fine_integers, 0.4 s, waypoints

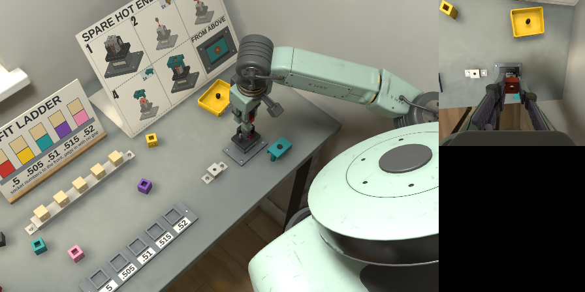R 602 -113 942, 16 -10 -98, 19 -97 13, 24. Base. Camera 8 360 1919, 47 -31 -82, -55 -83 0
60187,-11337,94236,30023,3003,2264,2364,0,0,0

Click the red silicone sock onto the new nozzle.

60224,-11391,92601,30016,3001,2272,2022,2,-4,-1
